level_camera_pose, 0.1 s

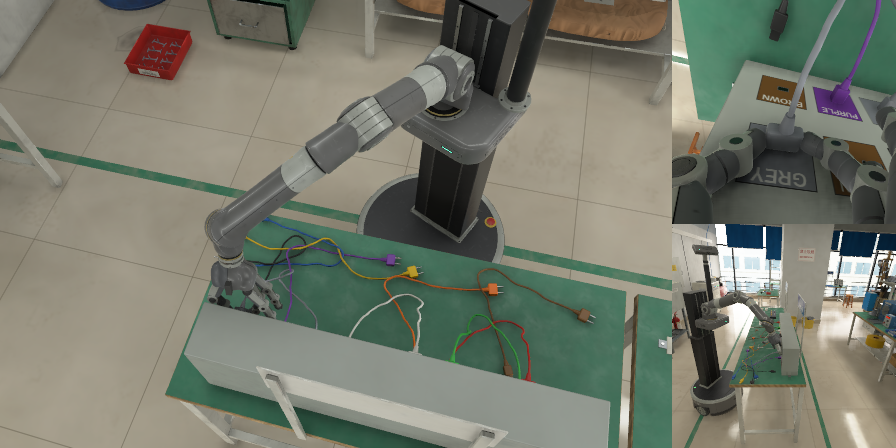R -324 1488 587, -3 93 -37, 100 0 -7, 31, tips 0 -29 175, 30 95 177, 0 25 178, -30 95 176. Base. Camera 2471, -4 87 49, 100 5 0
R419872397497593463600500493031t500500500i500500500m500500500r500500500 B500500500

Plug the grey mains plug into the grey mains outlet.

R419872396497593463600501493033t500500499i500499500m500501500r500501500
